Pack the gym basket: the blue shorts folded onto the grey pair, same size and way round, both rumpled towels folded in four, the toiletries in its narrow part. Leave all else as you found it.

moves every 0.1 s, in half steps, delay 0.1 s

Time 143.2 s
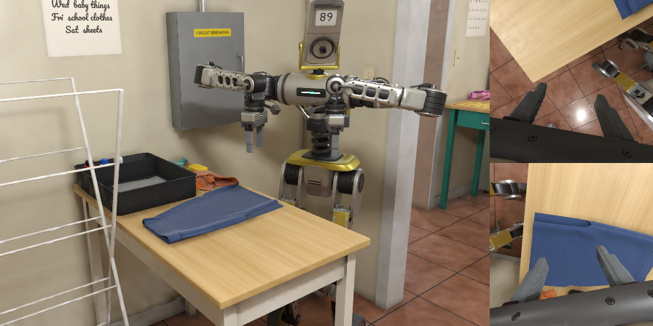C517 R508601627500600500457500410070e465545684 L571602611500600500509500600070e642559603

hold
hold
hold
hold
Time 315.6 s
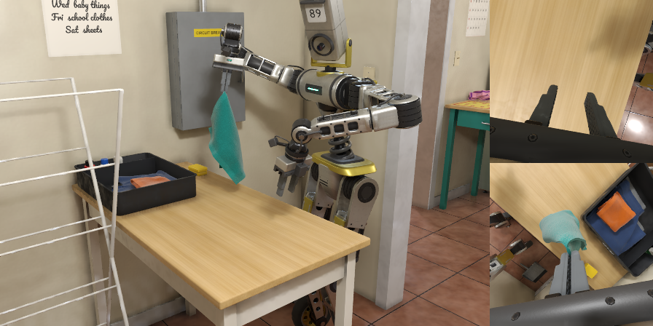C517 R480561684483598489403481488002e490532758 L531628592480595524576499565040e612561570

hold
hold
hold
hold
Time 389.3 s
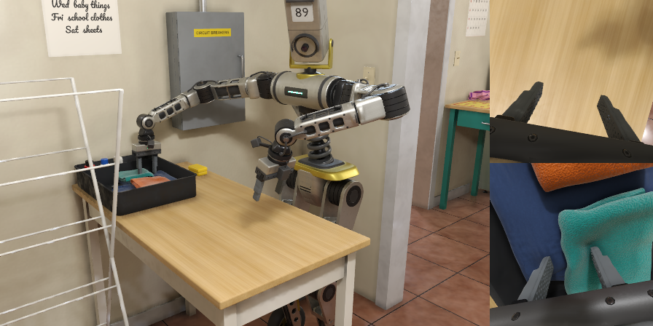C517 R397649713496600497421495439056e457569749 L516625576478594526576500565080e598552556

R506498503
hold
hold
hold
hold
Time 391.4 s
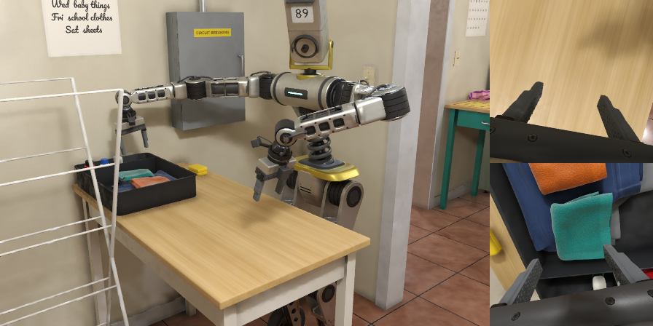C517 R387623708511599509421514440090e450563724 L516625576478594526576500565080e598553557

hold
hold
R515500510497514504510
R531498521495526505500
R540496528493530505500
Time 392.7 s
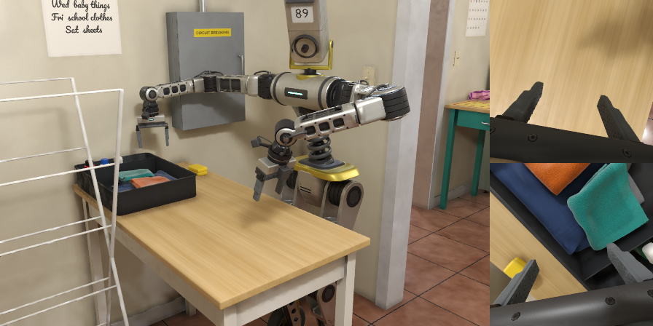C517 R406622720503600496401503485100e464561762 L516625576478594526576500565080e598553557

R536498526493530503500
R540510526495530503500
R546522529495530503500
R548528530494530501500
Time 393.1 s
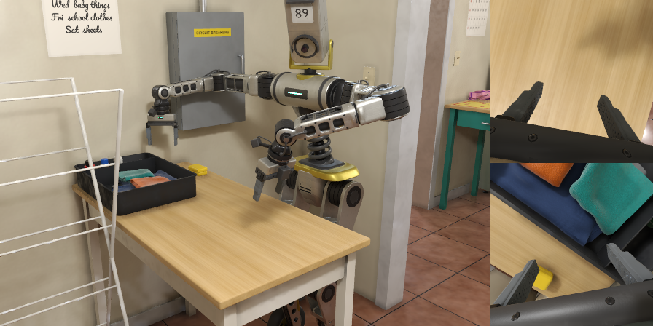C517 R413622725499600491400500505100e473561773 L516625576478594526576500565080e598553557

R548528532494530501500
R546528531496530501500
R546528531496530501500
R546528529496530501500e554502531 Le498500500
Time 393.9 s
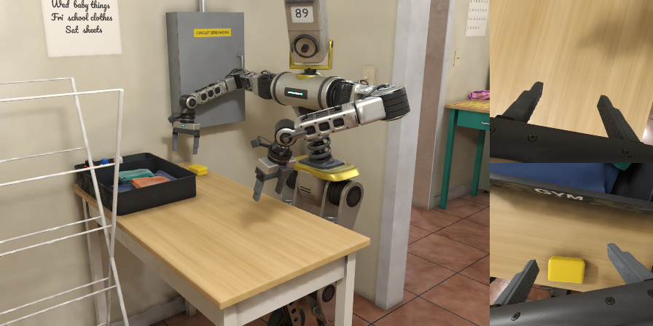C517 R434634740489598486414498552100e496560788 L516625576478594526576500565080e598553557

R546528531496530501500
R546528531496530501500e554500514
R544526529496528501500
R528516516496516501500
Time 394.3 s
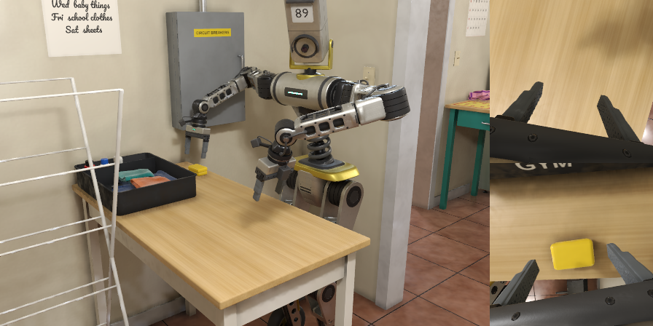C517 R445641747485598485429499570100e508559792 L516625576478594526576500565080e598553557

hold
R500500502
hold
R498502500
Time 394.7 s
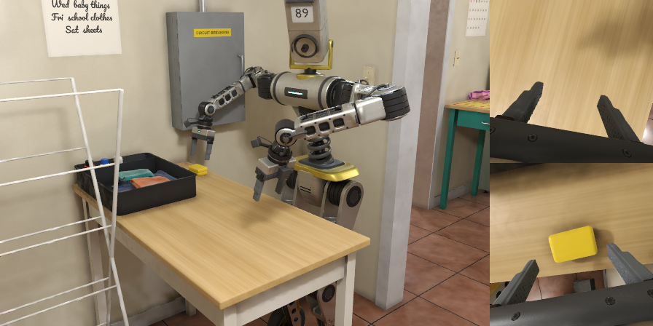C517 R448643749483597485434500575100e513559793 L516625576478594526576500565080e598553557

R496514499502500500500
R492526497
R490532496
R490532496500498500500
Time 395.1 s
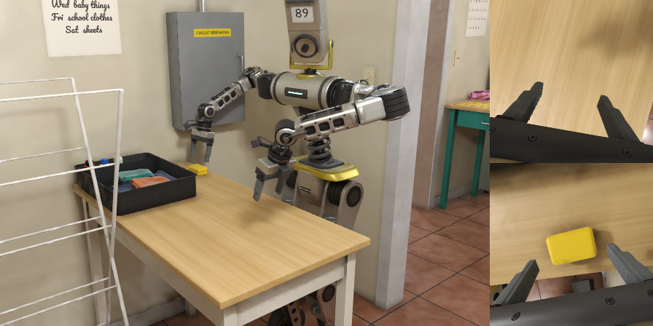C517 R447645749483597486434500575100e510559792 L516625576478594526576500565080e598553557

R494532497
R496532497
R496530497
R496528497
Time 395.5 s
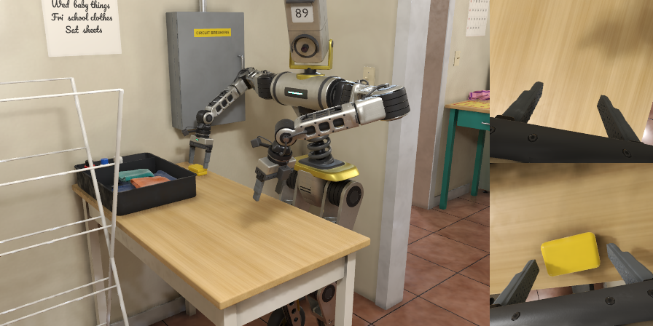C517 R446652748483597485433500574100e505560791 L516625576478594526576500565080e598553557

R498516498
hold
R500500500
hold
R500500500500500500497
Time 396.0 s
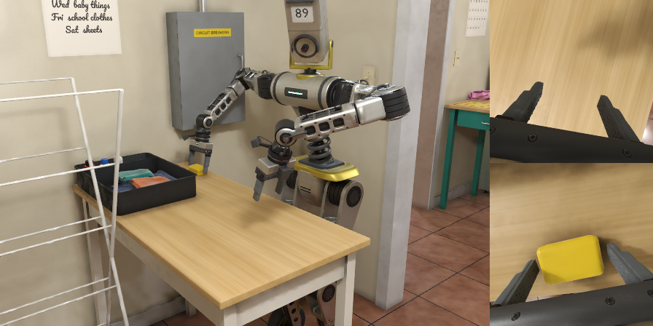C517 R446656747483597485433500574100e502560790 L516625576478594526576500565080e598553557

hold
R500500500500500500497
hold
R500500500500500500497
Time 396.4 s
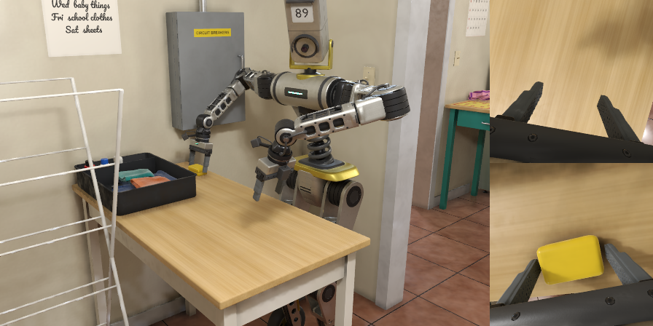C517 R446656747483597485433500574094e502560790 L516625576478594526576500565080e598553557

hold
R500500500500500500497
hold
R500500500500500500497
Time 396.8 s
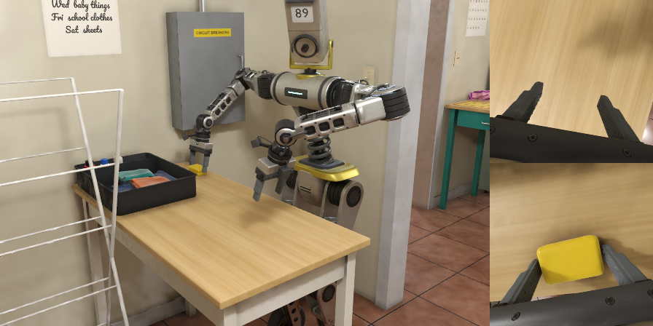C517 R446657747483597485433500574088e502560790 L516625576478594526576500565080e598553557

hold
R500500500500500500497
hold
R500500500500500500497
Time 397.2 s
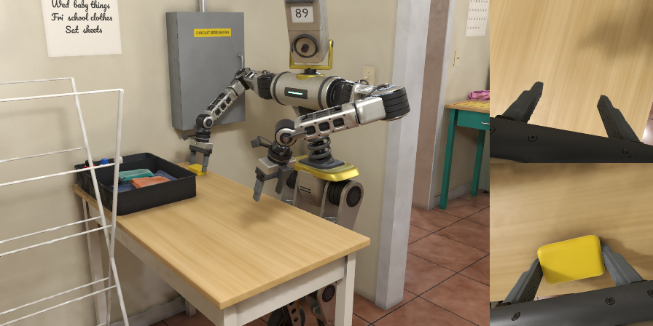C517 R446657747483597485433500574082e502560790 L516625576478594526576500565080e598553557

hold
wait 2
R498476500e517504505
R498454498e529500511
R498444498e529496511
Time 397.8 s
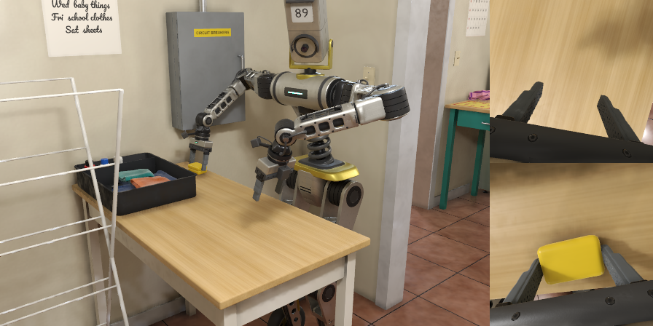C517 R445655747483597485433500574082e503560790 L516625576478594526576500565080e598553557

R498450498e523498508
R498468498e514500504
Re504498501
hold
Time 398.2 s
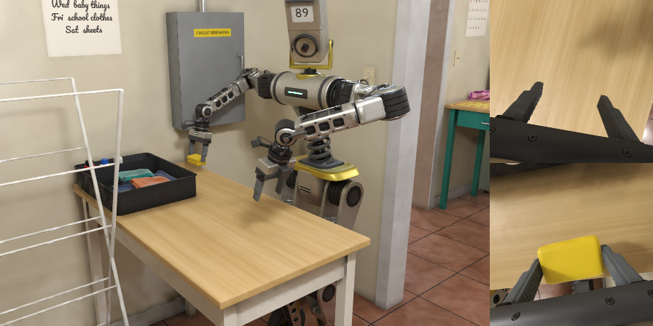C517 R445644747483597486433499574082e508560792 L516625576478594526576500565080e598553557

hold
hold
hold
R489480494498506500500
R478462488498512500500
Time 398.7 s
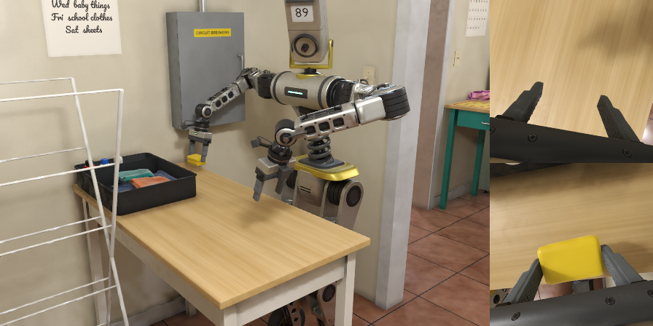C517 R445644747483598485434500575082e508560792 L516625576478594526576500565080e598552556

R474454488500516500500
R474454488500516500500
R472454488500514500500
R471458489500514500500
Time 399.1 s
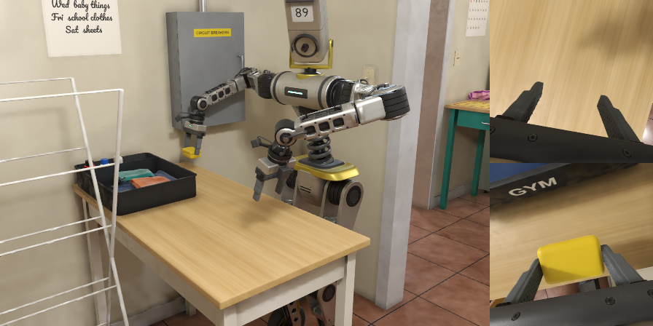C517 R440636744482597487441500581082e506560791 L516625576478594526576500565080e598552556

R465470491500522500500
R461484490500528500500
R457492491500530500500e464508486
R457494493500530500500e466508487
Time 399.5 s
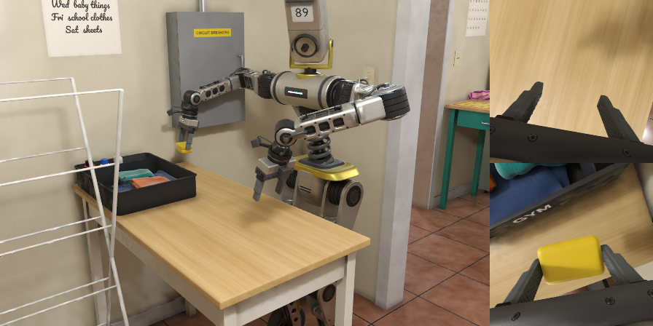C517 R431629742480597490458500591082e500560790 L516625576478594526576500565080e598552556

R458492494500530500500
R459492492500530500500
R459492492500530500500
R458492494500530500500
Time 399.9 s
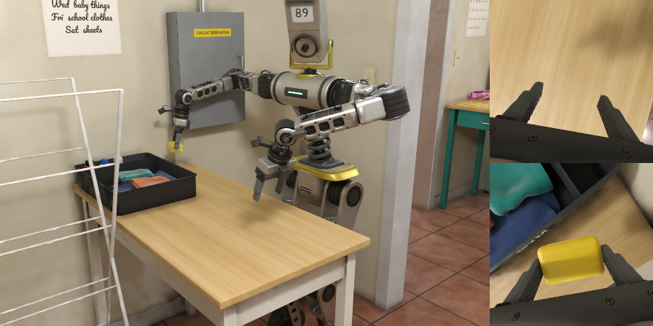C517 R422627740479598495480501598082e492561786 L516625576478594526576500565080e598553557

R458492494500530502500
R459492492500530502500
R459490492500530500500
R460492494500530500500
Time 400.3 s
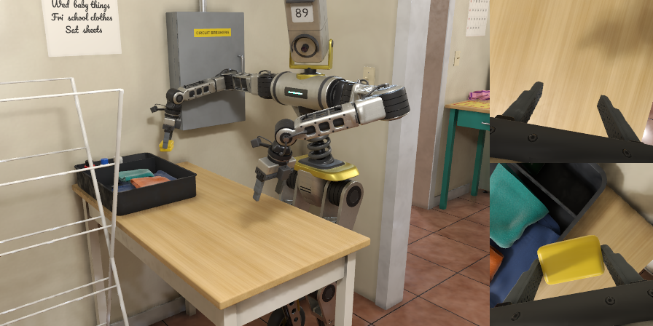C517 R413626738478597500503501600082e484561781 L516625576478594526576500565080e598553557

R462496498500530500500
R463502502500530500500
R463504504502528500500
R463504506502528500500
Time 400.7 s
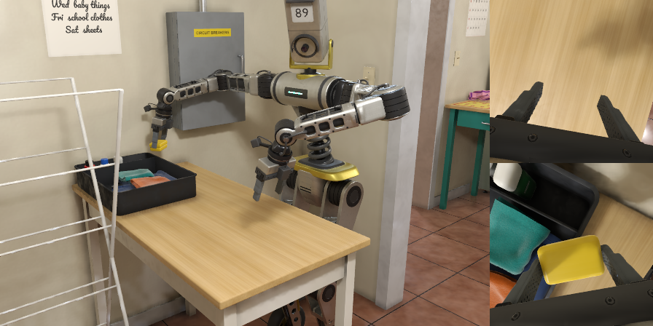C517 R404625738479598505526501597082e476561776 L516625576478594526576500565080e598553557

R463504504500530500500
R463506504500530500500
R463504504500528502500
R463504504500528502500
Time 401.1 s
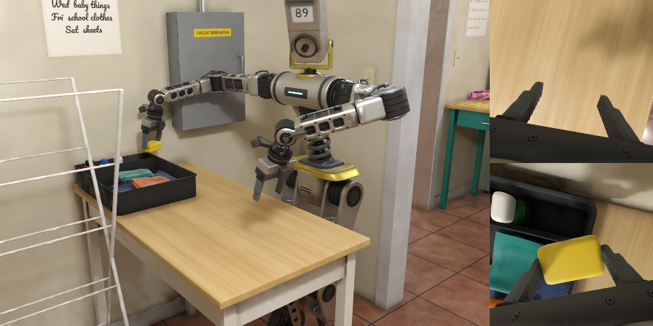C517 R396627739481598510546500589082e469561769 L516625576478594526576500565080e598553557

R465504505500530500500
R465504503500530500500
R463504502500528500500
R463504504500528500500e471498455
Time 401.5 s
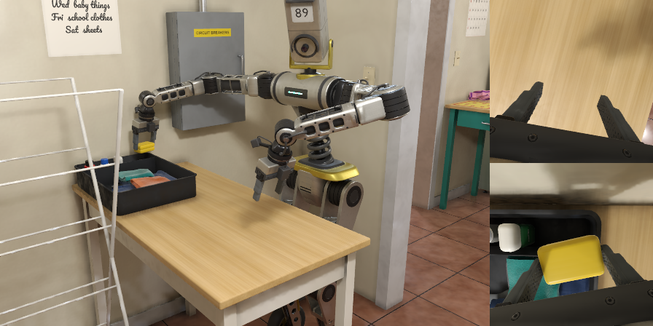C517 R388628740483598514565500576082e463562762 L516625576478594526576500565080e598553557

R463504504502528500500
R465502503502528502500
R479502503
R494500501500504500500
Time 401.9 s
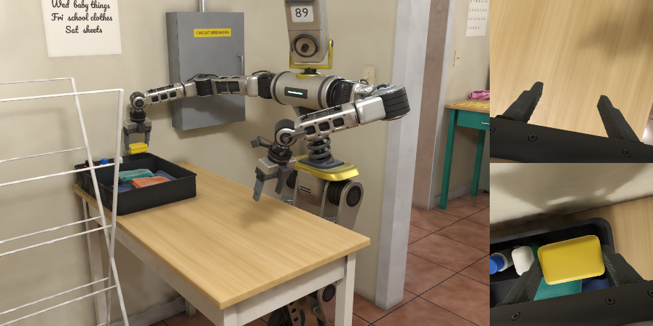C517 R381629741486598517578500562082e457563751 L516625576478594526576500565080e598553557

hold
R500498500500500500500
R500500500
R500502500
R500510502
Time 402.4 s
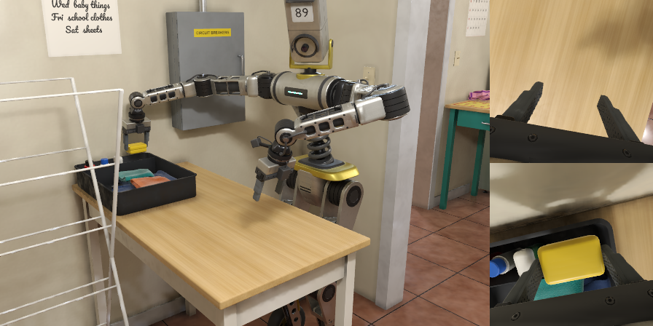C517 R380629741487598518580500561082e456563749 L516625576478594526576500565080e598553557

R499520504
R497526504
R497528504
R500530502500500502500
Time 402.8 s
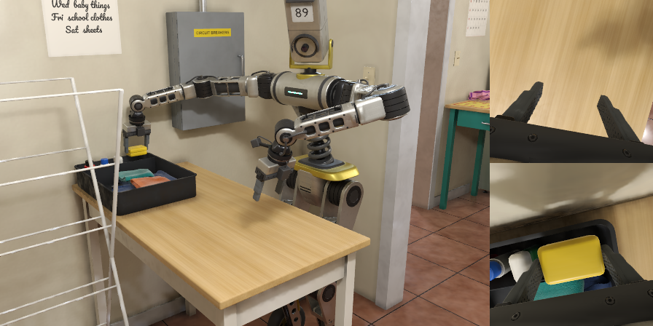C517 R380632741487598518579500561082e456565748 L516625576478594526576500565080e598553557

R502532500
R500532500
R498534500
R500534498
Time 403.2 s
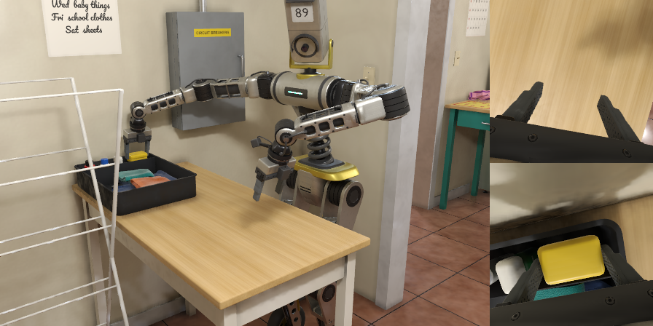C517 R380640742486597517579501561082e456568747 L516625576478594526576500565080e598553557

R500534500
R500532500
R500534500
R500534500
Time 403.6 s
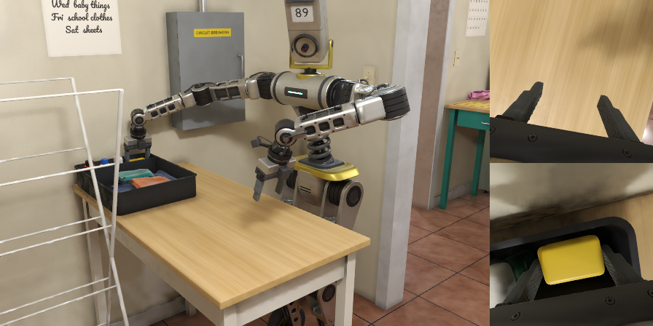C517 R380647742486597517579500561082e455572744 L516625576478594526576500565080e598553557

R500530500
R500518500
hold
hold
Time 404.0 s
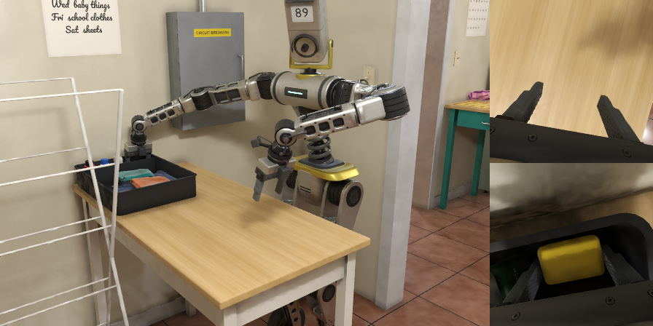C517 R380654742486597517579501561082e455575741 L516625576478594526576500565080e598553557

hold
R500502500
R500506500
R500508500502500498500
R500506500
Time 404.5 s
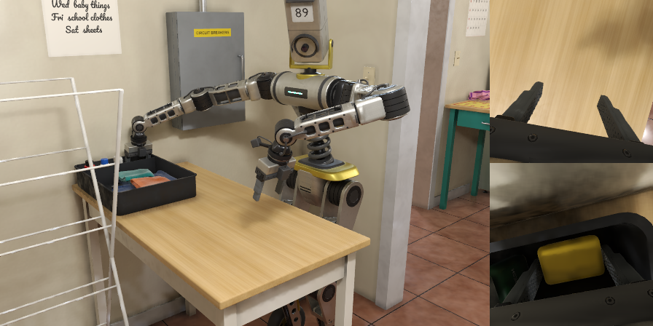C517 R380654742486597517579501561082e455576740 L516625576478594526576500565080e598553557

hold
hold
hold
R500500500500500500509
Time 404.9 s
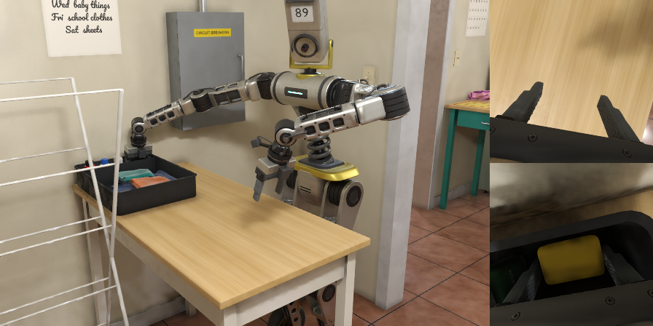C517 R380655742487597518579499561082e455577739 L516625576478594526576500565080e598553557

hold
R500502500498500502500
hold
hold
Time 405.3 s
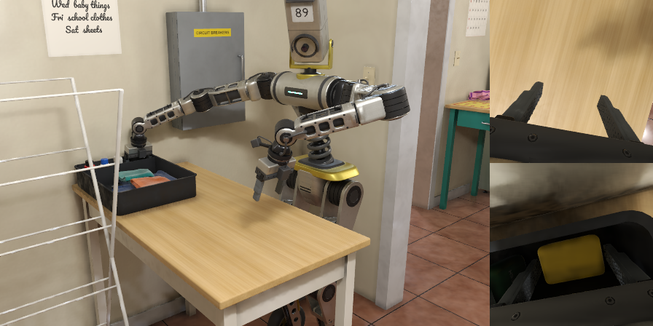C517 R380656742486597518579500561091e455577739 L516625576478594526576500565080e598553557

hold
hold
R500484500
R500468500
R500460500
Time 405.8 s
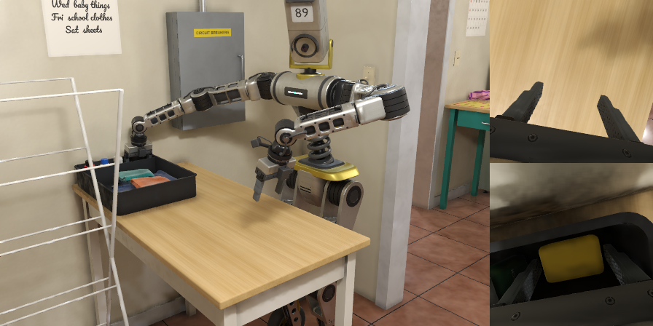C517 R380653742486597517579501561091e455576740 L516625576478594526576500565080e598553557

R502462500500500498500
R500460500e496472510
R500456498496500497500
R500454498495500495500
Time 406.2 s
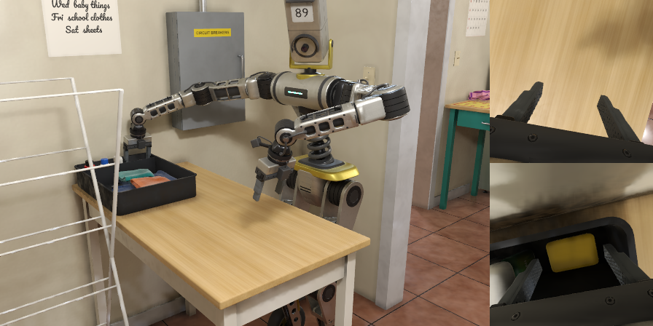C517 R380644742487598517579500561091e455571744 L516625576478594526576500565080e598553557

R502454500495500495500
R500456498496500497500
R500454498496500497500
R500454498495500495500
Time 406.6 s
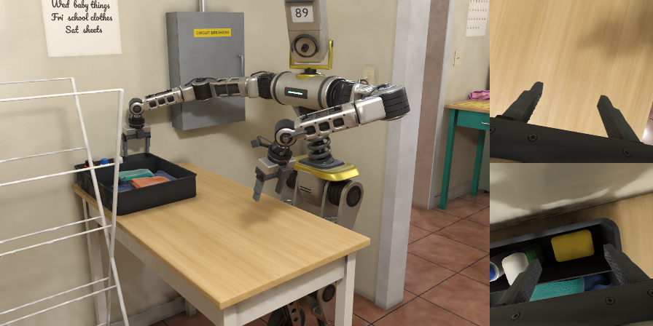C517 R380634741489598514579500561091e455566746 L516625576478594526576500565080e598553557

R500458498
R501476496498500498500
R500492500
R500500500
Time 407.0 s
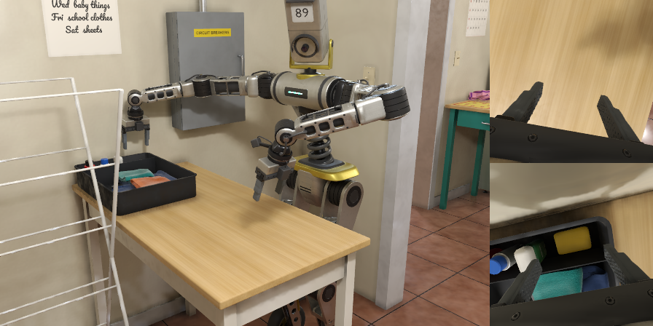C517 R380627741492599512579500561091e455563747 L516625576478594526576500565080e598553557

hold
R502496498500498500500
R516474486498486500500
R531450472496472497500
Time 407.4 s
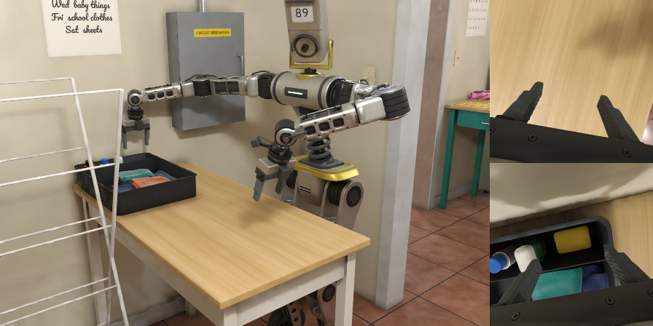C517 R381626740492599511578499562091e455563747 L516625576478594526576500565080e598553557

R538438465496466497500
R538440463496466497519
R537454469498466498500
R538468474498466500500
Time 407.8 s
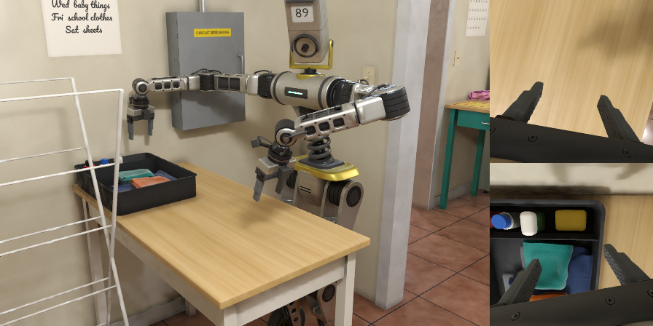C517 R389614733491599507560500580105e460559756 L516625576478594526576500565080e598553557

R538474476500466500500
R538474476500466500500
R536476475500466500500
R538476476500466500500
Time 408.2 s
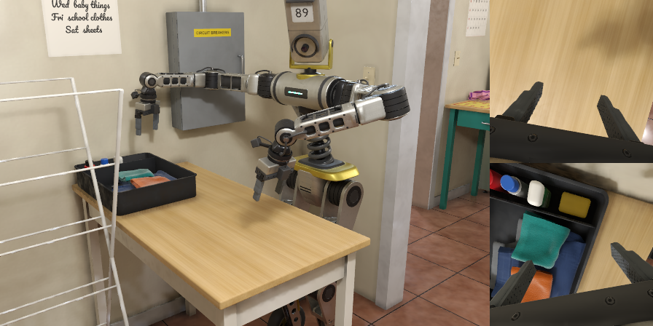C517 R396608728489599504540500592110e464558763 L516625576478594526576500565080e598553557

R538474476500466500500
R538474476500466500500
R536476475500466500500
R538476476500466500500
